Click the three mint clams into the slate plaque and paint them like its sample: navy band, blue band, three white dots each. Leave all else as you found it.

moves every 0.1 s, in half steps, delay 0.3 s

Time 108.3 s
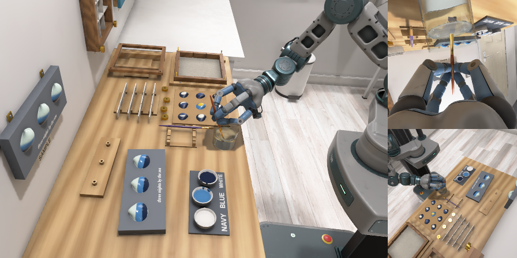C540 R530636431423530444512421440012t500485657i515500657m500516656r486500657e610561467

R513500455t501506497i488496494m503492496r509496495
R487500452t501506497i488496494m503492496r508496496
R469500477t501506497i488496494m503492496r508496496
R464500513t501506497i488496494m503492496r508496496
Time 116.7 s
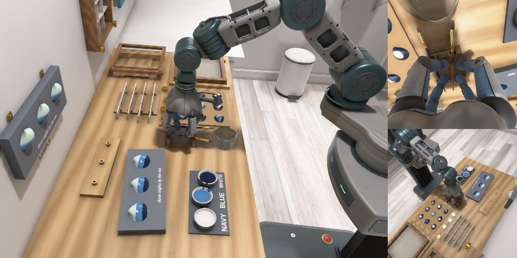C540 R504656433500600500414500449030t500475657i524500658m500524658r475500657e567553433

R503502536500474500500t500507497i489500495m500489495r511500496
R502508531499480498500i492500496
R501508518t500496502i508500503m500508503r494500503
R499504504500496500500t500495503
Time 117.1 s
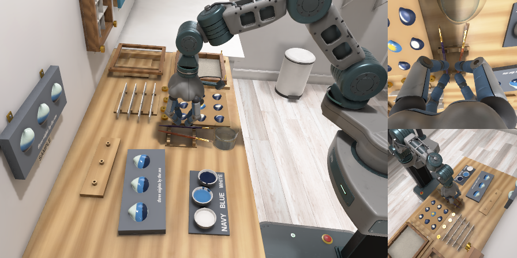C540 R505647440499600500424500435022t500478656i519500656m500519656r479500655e570551436

hold
hold
hold
R500516500
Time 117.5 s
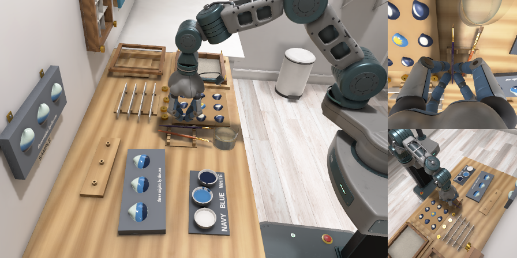C540 R505649444500600500430500428022t500478656i519500656m500519656r480500656e569552438

R500532500500502500500e495518503
R499540498
R499536498
R499530498
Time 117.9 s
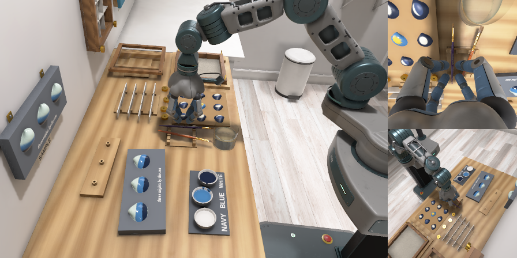C540 R505650444500600500431500428027t500477657i523500657m500523657r477500657e569552438

R500522500
hold
R502502499
hold
